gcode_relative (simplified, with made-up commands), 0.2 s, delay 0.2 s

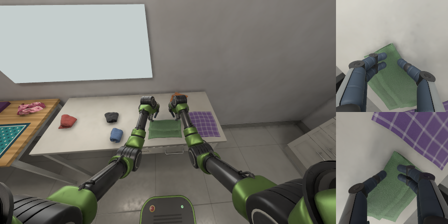R 699 -93 861, -3 -14 -99, -80 -59 11, 23, tips 0 -21 146, 12 20 147, -12 19 146. L 700 85 860, -3 14 -99, 79 -60 -11, 23, tips 0 21 146, 12 -20 147, -12 -19 147. Base. Head -3 49. Camera 114 -4 1600, 66 -3 -75, -5 -100 0

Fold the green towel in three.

T1 G91 G1 X-0.2 Y-0.7 Z0.1 A0.9 B0.2 C-2.5 S23.2
T2 G91 G1 X0.3 Y1.2 Z-0.2 A-0.4 B0.5 C2.5 S23.0
